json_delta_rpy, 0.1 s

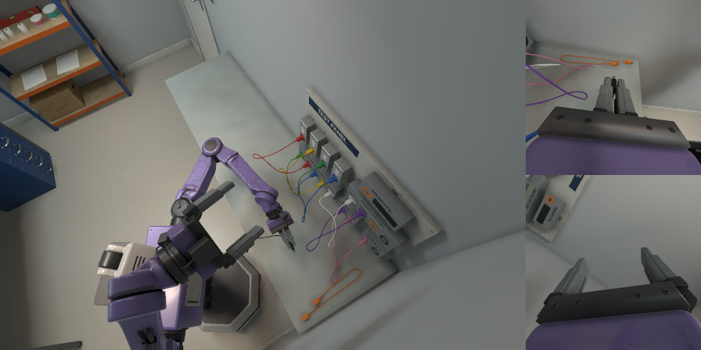R 406 60 784, 71 69 -16, -43 60 68, 94. L 484 125 187, 41 -76 -51, -88 -47 0, 10. Base. Camera 501 -96 1235, -11 45 -89, 99 1 -12

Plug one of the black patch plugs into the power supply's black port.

{"left": {"grip": 0.00}, "base": {"forward": 0.0, "left": 0.0, "turn_left": -2.7}}
